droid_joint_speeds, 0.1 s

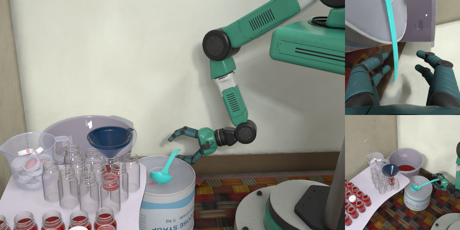R joints -1 118 93 -24 -95 -2, 471 111 214, 82 42 -39, 43 0 90, 60, tips 18 -38 147, 18 38 147, -18 38 147, -18 -38 147. Torso joints 514. Camera -198 1055 872, 54 -73 -42, -79 -61 4

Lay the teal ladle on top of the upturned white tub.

[-0.23, -0.38, 0.85, 0.51, -0.02, 0.11, 0.53, 0.000, 0.000, 0.000, 0.000, 0.000, 0.000, 0.000, 0.000, 0.000, 0.000, 0.000, 0.000, 0.000]
